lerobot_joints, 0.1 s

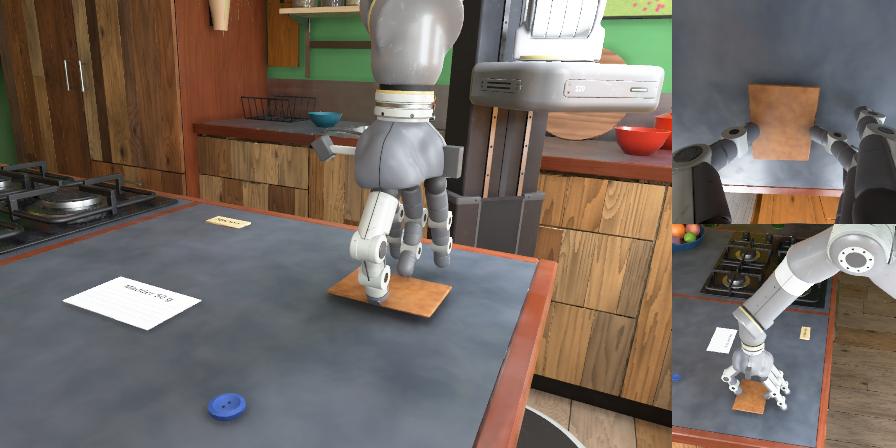R joints 36 48 -25 104 24 40 133, 367 -442 27, 1 -1 -100, -71 71 -1, 65, tips 0 -44 169, 30 99 175, 0 44 174, -30 99 175. Torso joints 910. Camera 846 -668 248, -91 30 -29, 30 95 3
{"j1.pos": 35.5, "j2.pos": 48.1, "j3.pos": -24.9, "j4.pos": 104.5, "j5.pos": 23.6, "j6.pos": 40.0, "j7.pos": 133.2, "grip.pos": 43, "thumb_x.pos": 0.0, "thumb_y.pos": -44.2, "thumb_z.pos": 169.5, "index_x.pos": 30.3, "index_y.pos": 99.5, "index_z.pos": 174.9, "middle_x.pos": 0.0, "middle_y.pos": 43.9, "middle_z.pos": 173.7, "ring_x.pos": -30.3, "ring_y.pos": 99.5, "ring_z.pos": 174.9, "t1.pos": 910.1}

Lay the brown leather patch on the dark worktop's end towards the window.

{"j1.pos": 36.0, "j2.pos": 45.6, "j3.pos": -25.3, "j4.pos": 107.4, "j5.pos": 23.6, "j6.pos": 39.3, "j7.pos": 131.8, "grip.pos": 33, "thumb_x.pos": 0.0, "thumb_y.pos": -37.3, "thumb_z.pos": 168.6, "index_x.pos": 30.3, "index_y.pos": 98.9, "index_z.pos": 175.2, "middle_x.pos": 0.0, "middle_y.pos": 32.6, "middle_z.pos": 172.0, "ring_x.pos": -30.3, "ring_y.pos": 98.9, "ring_z.pos": 175.2, "t1.pos": 910.5}
